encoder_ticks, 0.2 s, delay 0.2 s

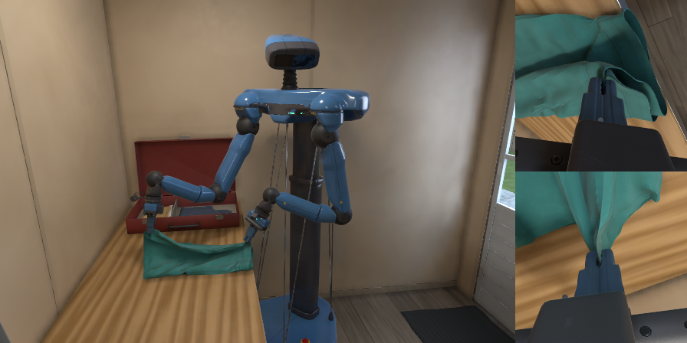R joints 14 26 95 6 -107 -145, 603 -325 151, 24 5 -97, 70 68 21, 3. L joints -49 -19 132 -3 -85 -127, 309 -24 90, 36 -32 -88, -2 94 -35, 3. Torso joints 686. Base. Camera 1305 911 785, -73 -63 -27, -65 76 -2
2212,2340,3124,2121,828,398,3,1493,1835,3549,2009,1085,606,3,686,0,0,2048

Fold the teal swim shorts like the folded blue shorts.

2211,2341,3124,2120,829,399,0,1497,1834,3550,2012,1085,603,0,686,0,0,2048
